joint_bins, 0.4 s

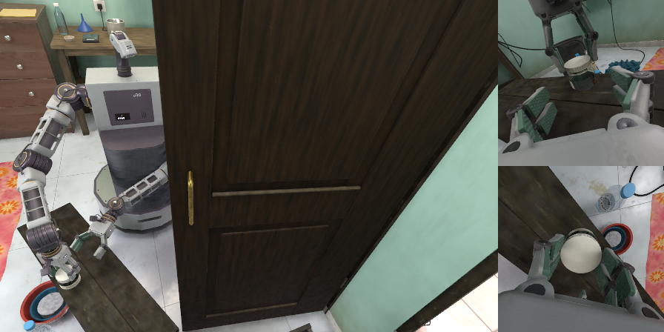R joints 56 30 -47 58 -127 91 -135, 710 -332 482, 1 1 -100, -50 -87 -1, 66. L joints 35 -3 -71 64 -45 -24 -99, 629 -268 458, 77 -59 -23, -61 -79 -1, 100. Torso joints 5. Camera 1437 15 1562, -68 36 -64, 37 92 12

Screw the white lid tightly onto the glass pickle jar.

127 129 128 130 128 128 129 118 128 128 128 128 128 128 128 227 128
